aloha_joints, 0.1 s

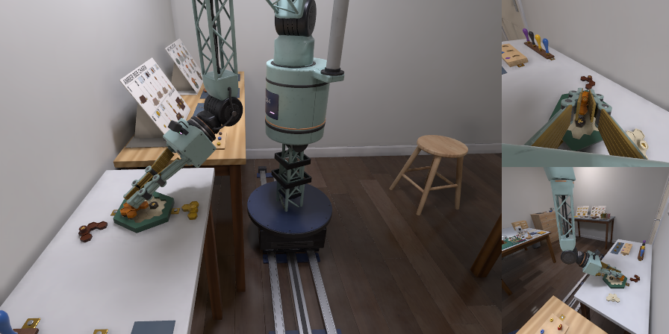R joints -40 61 123 -155 62 2, 773 447 859, 83 19 -53, 23 -97 0, 15. Torso joints 202. Base. Camera 745 1137 1316, -35 -78 -51, -91 41 -1
[-0.689, 1.058, 2.153, -2.697, 1.079, 0.035, 0.09, 0.202, 0.000, 0.000, 0.000]

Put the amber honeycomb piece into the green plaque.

[-0.690, 1.062, 2.152, -2.697, 1.081, 0.036, 0.00, 0.202, 0.000, 0.000, 0.000]
